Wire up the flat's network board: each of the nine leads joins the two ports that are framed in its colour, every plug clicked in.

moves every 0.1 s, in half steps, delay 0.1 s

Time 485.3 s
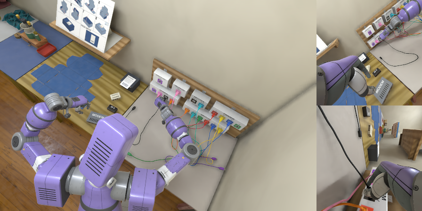C560 R537792429543562566416500554002t515534624i516558625m506543574r490540566e566746319 L415748379501600500434501425015t515475624i515432625m506457575r490460567e350746329

Rt501504499i501496499
Rt501511496i502488495m500500497r500500498
Rt502519492i504480491r500500497
Rt502519492i503481491m500500497r500500497
Rm500500497r500500497
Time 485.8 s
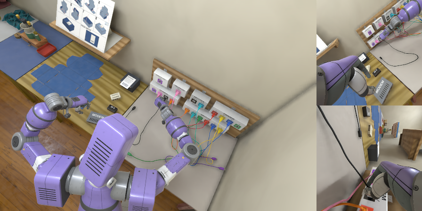C560 R537792429542562566416500554000t515538623i516555624m506544571r490541563e566746319 L415748379501600500434501425015t515475624i515432625m506457575r490460567e350746329

Rt502518493m500500497r500500497
R500500503i497483492m500500497
R499500508t503512496i496488495m500500497r500501497
R503496510t503509497i496491496m500500497
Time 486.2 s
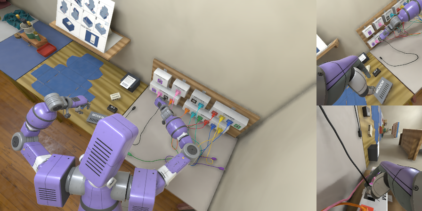C560 R537792429543562566416500554000t514543621i523549623m506544567r490541560e566746319 L415748379501600500434501425015t515475624i515432625m506457575r490460567e350746329

R508492511t503510496i497490495m500500497r500501497
Rt503509497i499490496
Rt502506498i499493497m500501498r500501498
Rt502504499i499494497
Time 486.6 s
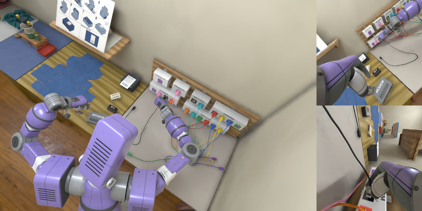C560 R537791429542562566416500554000t514543621i519551624m506544564r490542557e566746319 L415748379501600500434501425015t515475624i515432625m506457575r490460567e350746329

Rt502502500i499496498m500501499r500501499
Rt502500501i500498500
Rt500503500i500496499
Rt500504499i501493498
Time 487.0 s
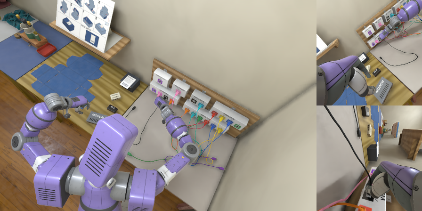C560 R537791430542562566416500554000t517543622i517551624m506545563r490543556e566746319 L415748379501600500434501425015t515475624i515432625m506457575r490460567e350746329

Rt499501500i501495498
Rt498500500i500497499
Rt498499501i500498500m500500501r500499501
Rt498497501i500499500m500499503r500499503
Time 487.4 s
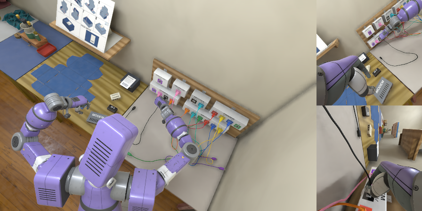C560 R537791430542562566416500554000t517542622i517553625m507545563r490543556e566745319 L415748379501600500434501425015t515475624i515432625m506457575r490460567e350746329

R505500504i500499500m500499504r500499504
R503500500m500499503
R499500498t498496501i500502500m500500502r500499503
R496500495t498493501i499507500m500499504r500499504
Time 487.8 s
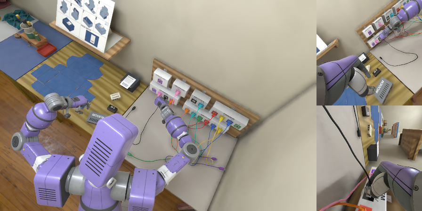C560 R537791430542562566416500554000t517540623i517553625m507544567r490542559e566746319 L415748379501600500434501425015t515475624i515432625m506457575r490460567e350746329

Rt499490501i499511500m500498504r500499505
Rm500498504r500499505
Ri499506500m500500502
R500502500m500501502r500500501
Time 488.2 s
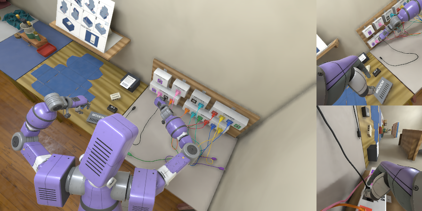C560 R537791429543562566416500554006t515531624i516562625m507542571r490540565e566746319 L415748379501600500434501425015t515475624i515432625m506457575r490460567e350746329

hold
Rm500501502
hold
hold
R498502497
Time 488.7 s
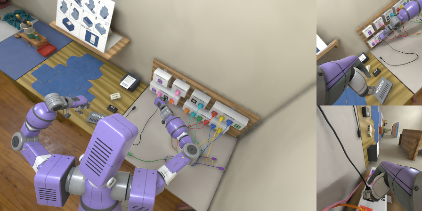C560 R537792429543562566416500554010t515529624i515565625m507543574r490540566e566746319 L415748379501600500434501425015t515475624i515432625m506457575r490460567e350746329

R496504495t500503500i500499500
Rt499505500i500496500
hold
Rt500504500i501496500
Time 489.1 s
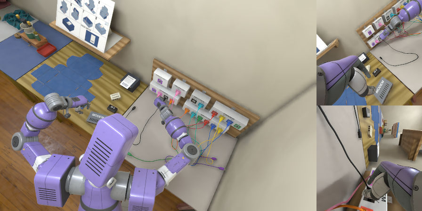C560 R536792428543562566416500554005t515533624i515562625m507543574r490540566e567747318 L415748379501600500434501425015t515475624i515432625m506457575r490460567e350746329

Ri500496500
Rt501504499i501496499m500500499
Rt500501500i500499500m499500500
Rt500505499i500496499
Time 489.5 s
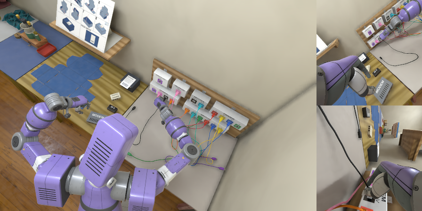C560 R536792428543562566416500554000t515537624i516558625m506543574r490540566e567747318 L415748379501600500434501425015t515475624i515432625m506457575r490460567e350746329

Rt501512496i502489496m500500497r500500497
Rt500501500i500499500m500501500r501500500
Rt501508498i501493498m500500499r500500499
Rt501516494i502485494m500500497r500500497
Rt502518493i503483493
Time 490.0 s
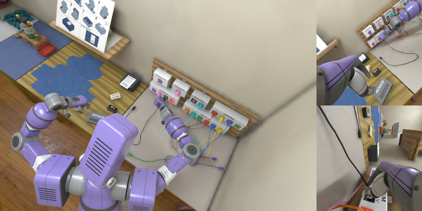C560 R536792428543562566416500554000t515539624i516556625m506544573r490540565e567747318 L415748379501600500434501425015t515475624i515432625m506457575r490460567e350746329

Rt501512496i502488496m500500497r500500497
Rt501509497i502492497m500500497r500500497
Rt500506498i501494498m500500497
Rt500505499i500496499m500500497r500501497
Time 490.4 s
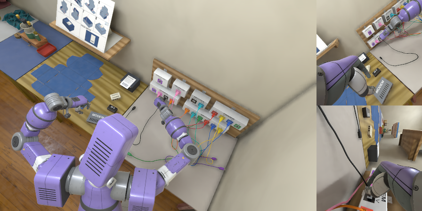C560 R536792428543562566416500554000t515539624i516556625m506544567r490540559e567747318 L415748379501600500434501425015t515475624i515432625m506457575r490460567e350746329

R502500503t500503499i500497499m500500497
R506498508t500503499i500498499m500500499r500501500
Rt500502499m500500501r500500502
Ri500499500m500500503r500500503
R502500503t499502500m500500503
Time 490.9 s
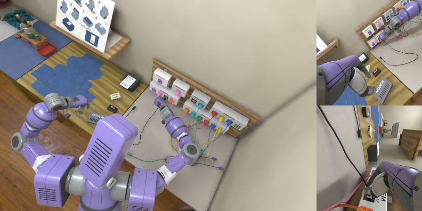C560 R537792429542562566416500554000t516538624i516557625m506544567r490541559e566746319 L415748379501600500434501425015t515475624i515432625m506457575r490460567e350746329

Rm500500503r500500502
hold
Rt499501500m500500502r500499502
Ri500499500
hold
Rm500500501r500500501
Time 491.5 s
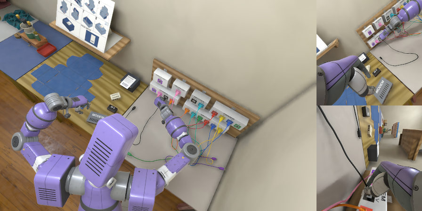C560 R537792429543562566416500554000t516538625i516558626m506544571r490540563e566746319 L415748379501600500434501425015t515475624i515432625m506457575r490460567e350746329

R504500505
R505500506
R505498506
R506496505
R506494505
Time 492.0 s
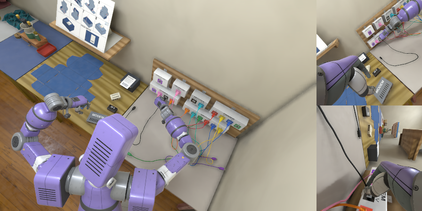C560 R537792429542562566416500554000t518538625i516557626m506544572r490540564e566746319 L415748379501600500434501425015t515475624i515432625m506457575r490460567e350746329

R506494505t497500499
hold
hold
hold
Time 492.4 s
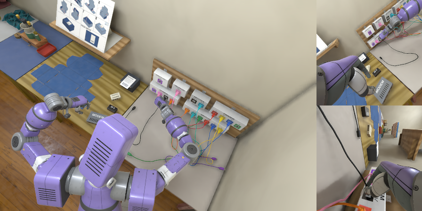C560 R537791429542562566416500554000t518538624i516557626m506544572r490540564e566745319 L415748379501600500434501425015t515475624i515432625m506457575r490460567e350746329

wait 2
R506498505t498500500
R508496507t500501500i500501500
R509494508t500499500
R510494510t499500500
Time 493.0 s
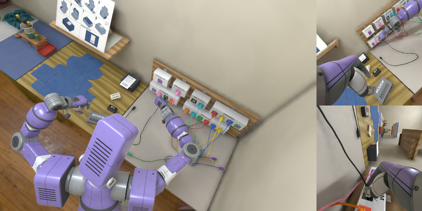C560 R537790430542562566416500554000t519538624i516557625m506544572r490540564e566745319 L415748379501600500434501425015t515475624i515432625m506457575r490460567e350746329

R510496510
R513500510
Ri499500500
hold
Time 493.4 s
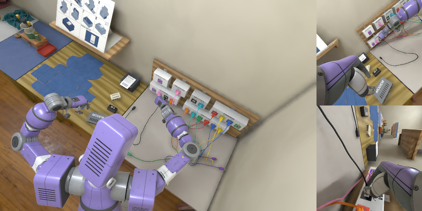C560 R537790430542562566416499554000t520538624i516558625m506544572r490540564e566744320 L415748379501600500434501425015t515475624i515432625m506457575r490460567e350746329

Rt497499500
hold
Rt496499500i500499500
hold
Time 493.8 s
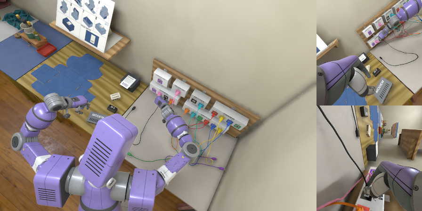C560 R537790430542562566416499554000t519538624i516558625m506544572r490540564e566744320 L415748379501600500434501425015t515475624i515432625m506457575r490460567e350746329

hold
Rt495499501
Rt495501500i500497499m500500502r500500502
R516504511t497509497i502489496m500499500r499500500
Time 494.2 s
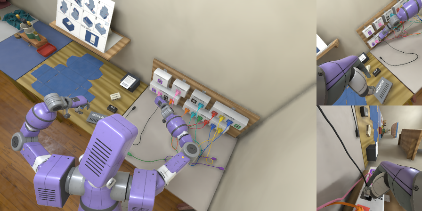C560 R537790430542562566416499554000t519537624i516557625m506544572r490540564e566744320 L415748379501600500434501425015t515475624i515432625m506457575r490460567e350746329

R518506514t498518493i503482492m500500497r500500497
R520506517t499520491i504480491m500500497r500500497
R522506516m500500497r500500497
R522506516m500500497r500500497
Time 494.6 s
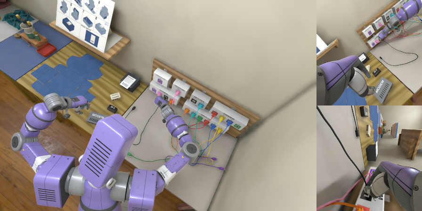C560 R538790431542562567416499553000t519540623i516555624m506544570r490540562e566744320 L415748379501600500434501425015t515475624i515432625m506457575r490460567e350746329

Rt499517493m500500497
Rm500500497r500501497
hold
Rm500500497r500501498
hold
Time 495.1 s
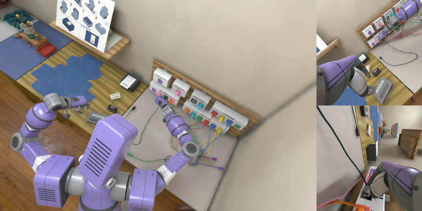C560 R538790431541562567415499553000t518540623i516555624m507544565r490541557e566744320 L415748379501600500434501425015t515475624i515432625m506457575r490460567e350746329

Rm500501498r500501499
hold
R516504508
R511504504
R507504502t499514494i503483493
R507504502t498503498i501495497m500498503r500499504
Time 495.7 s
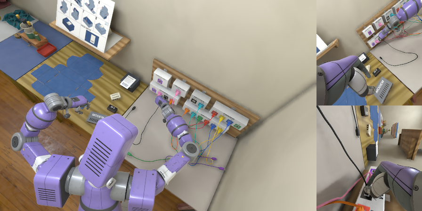C560 R538790431542562567415499553000t518541623i516555625m507545563r490542556e566745320 L415748379501600500434501425015t515475624i515432625m506457575r490460567e350746329

Rt497490501i499508500m500499508r500498508
Rt497485502i499513501m500499509r500498508
Rt497483502i499514501r500499505
Rt499490501i499513502
